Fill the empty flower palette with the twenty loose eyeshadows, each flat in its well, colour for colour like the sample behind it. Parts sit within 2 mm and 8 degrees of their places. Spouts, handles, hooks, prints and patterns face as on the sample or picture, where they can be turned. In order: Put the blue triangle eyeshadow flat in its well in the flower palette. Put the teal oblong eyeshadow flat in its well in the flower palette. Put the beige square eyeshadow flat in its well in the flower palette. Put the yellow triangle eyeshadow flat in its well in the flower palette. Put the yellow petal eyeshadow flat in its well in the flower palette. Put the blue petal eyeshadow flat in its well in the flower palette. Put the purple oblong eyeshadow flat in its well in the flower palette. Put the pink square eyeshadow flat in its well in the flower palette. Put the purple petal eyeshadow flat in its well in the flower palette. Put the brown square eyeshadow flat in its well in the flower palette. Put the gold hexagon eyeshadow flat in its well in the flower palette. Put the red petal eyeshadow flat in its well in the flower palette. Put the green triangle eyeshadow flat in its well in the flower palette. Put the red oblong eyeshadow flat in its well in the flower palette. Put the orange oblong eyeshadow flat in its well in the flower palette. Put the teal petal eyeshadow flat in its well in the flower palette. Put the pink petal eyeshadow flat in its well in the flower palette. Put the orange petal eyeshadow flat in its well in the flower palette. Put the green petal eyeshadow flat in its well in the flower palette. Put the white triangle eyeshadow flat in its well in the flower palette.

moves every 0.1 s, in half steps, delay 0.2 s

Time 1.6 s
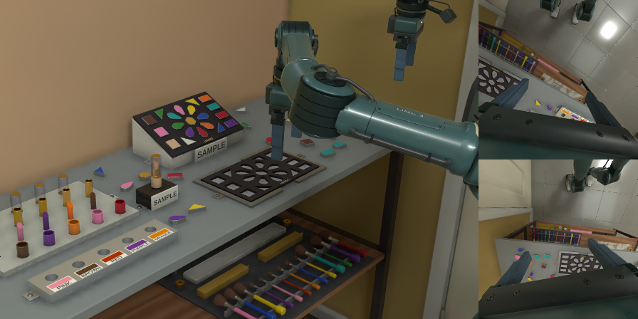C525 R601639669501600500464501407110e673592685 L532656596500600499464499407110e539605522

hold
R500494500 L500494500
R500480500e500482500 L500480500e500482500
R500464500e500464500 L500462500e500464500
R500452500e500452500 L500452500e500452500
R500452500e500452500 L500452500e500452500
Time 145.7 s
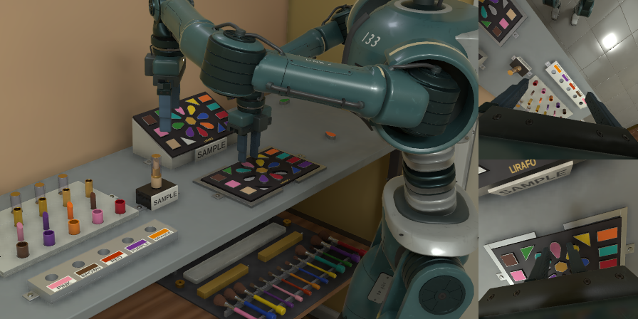C525 R518704689500600500568500573032e580623727 L475643594500600499495499400110e506592526

R575496569500508500500
R577500571500508500500
R577500571500508500500
R577500571500508500500
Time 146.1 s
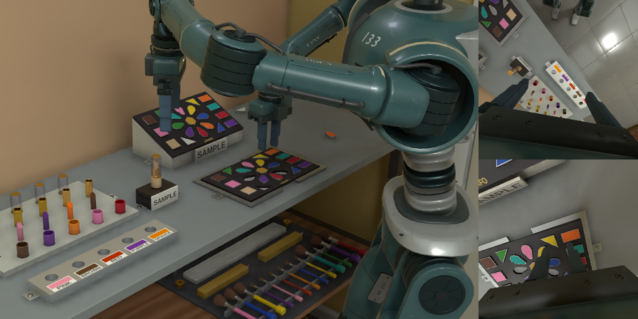C525 R533702702500600500573500569032e590601729 L475643594500600499495499400110e506592526

R575500569500508500500
R575502569500508500500
R577502571500508500500e520454485
R577500571500508500500
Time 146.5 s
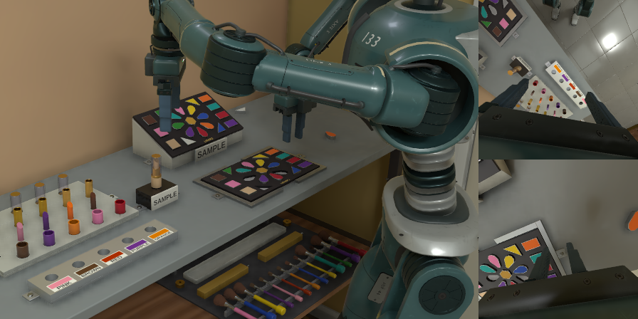C525 R551702719500600500577500564032e594585725 L475643594500600499495499400110e506592526

R575502571500508500500
R572506566500508498500
R567512563500508498500
R548516545500506500500
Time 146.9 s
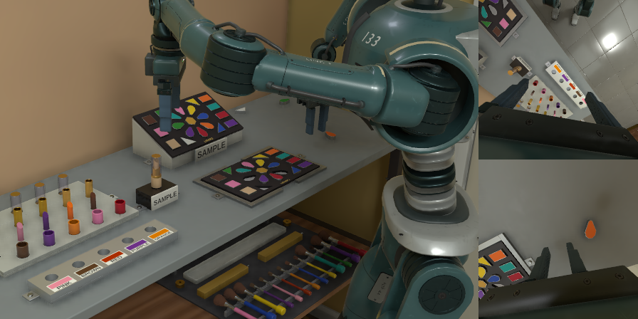C525 R565702732500600500580500559032e598579723 L475643594500600499495499400110e506591526

R530518528500506500500
R513512512
hold
hold
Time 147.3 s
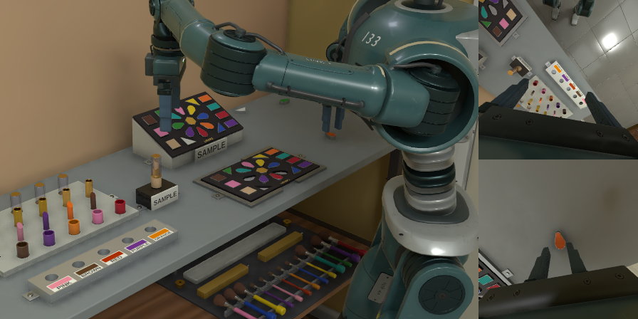C525 R575705740500600500583500555032e600582723 L475643594500600499495499400110e506591526

hold
R500514500
R499528498500500500497
R499524498
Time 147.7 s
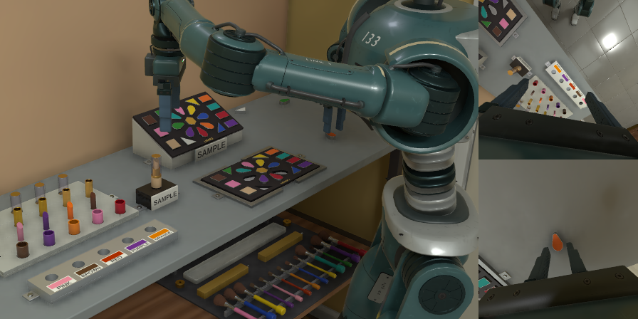C525 R575705740500600500583500555032e600582724 L475643594500600499495499400110e506591526

R500510500500500500497
R500502500500500500497
R500502500500500500497
R500500500500500500497
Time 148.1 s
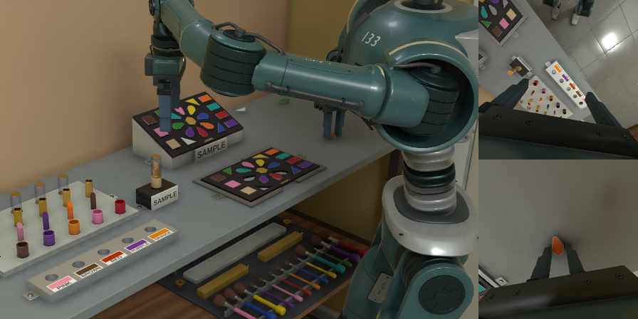C525 R575709740500600500583500555026e598585725 L475643594500600499495499400110e506591526

R500500500500500500497
R500500500500500500497
R500500500
R500500500500500500497
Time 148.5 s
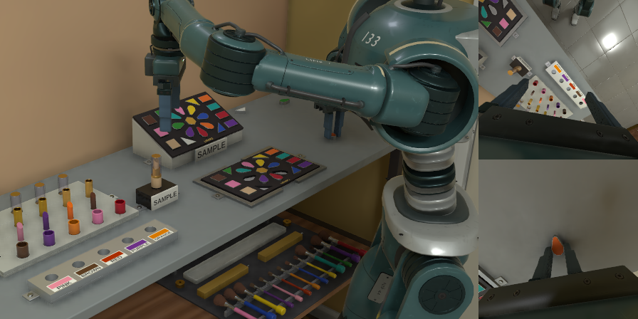C525 R574709740500600500583500555022e598585725 L475643594500600499495499400110e506591526

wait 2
R500486500
R499472498500498500500
R494468490500488500500
R486474476500478500500
R473482452500468500500e495482495
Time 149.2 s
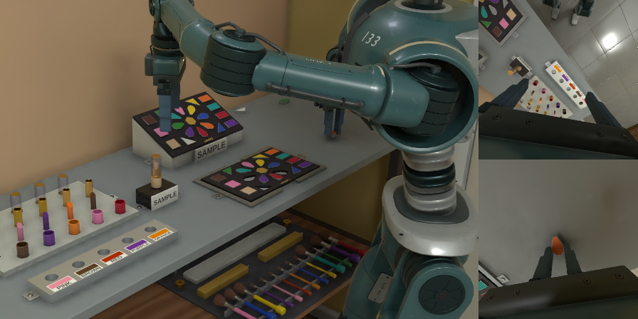C525 R574706739500600500583500556022e600581723 L475643594500600499495499400110e506591526

R458488429500464500500e486488498
R452492415500462500500e481498501
R449498408500460500500e484512506
R446500406500460500500
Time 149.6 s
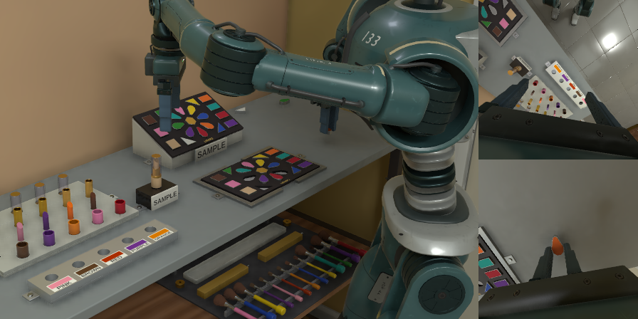C525 R568702728500600500567500574022e597579723 L475643594500600499495499400110e506591526

R445500407500460500500
R447500410500462500500
R447500408500462500500
R446500406500460502500
